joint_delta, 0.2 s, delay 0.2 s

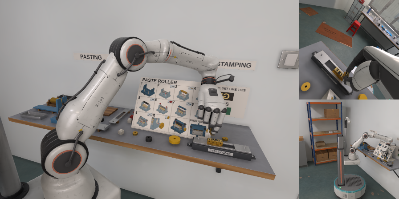R joints 20 32 71 -70 123 86, 559 -297 103, 3 2 -100, -84 -54 -3, 4, tips 22 48 176, 23 83 177, 9 65 89, -14 61 79, -31 59 72. Torso joints 355. Base. Camera -119 -447 452, 76 56 -33, 60 -80 2

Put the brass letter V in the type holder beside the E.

R564617337473603495496t502513496i502488496m500500500r500500500l501500500 B500500500
